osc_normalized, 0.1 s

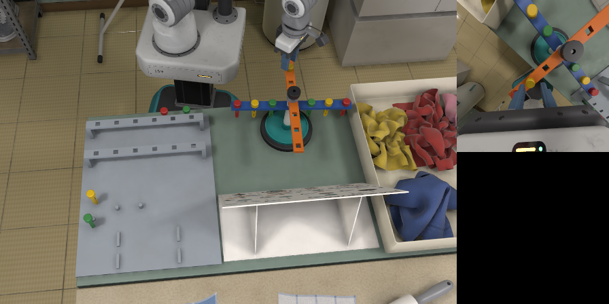R 259 377 201, 0 1 -100, 88 -48 0, 32. Camera 1157 313 1208, -50 -6 -87, -13 99 1

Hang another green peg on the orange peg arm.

[0.100, -0.097, 0.014, 0.001, -0.001, -0.012, 0.34]
